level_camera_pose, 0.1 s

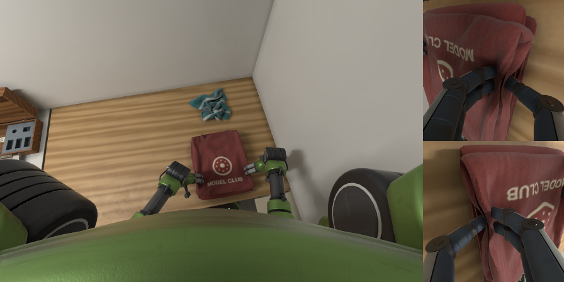R 183 961 221, -57 82 -10, -80 -58 -15, 3, tips 0 -17 145, 12 3 147, -12 3 147. L -58 960 177, 57 81 10, -80 58 -14, 6, tips 0 20 144, 12 -3 147, -12 -3 146. Base. Head 0 68. Camera 1026, 0 93 38, 100 0 0
R546740305443582490420442485003t500500500i500500500m500500500 L485740294557581510420558486006t500500500i500500500m500500500 B500500500 E500500

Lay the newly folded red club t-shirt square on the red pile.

R546740305443582490420442485000t500527487i500477486m500478488 L486739294557582510420558486001t500472486i500524486m500521488 E499500
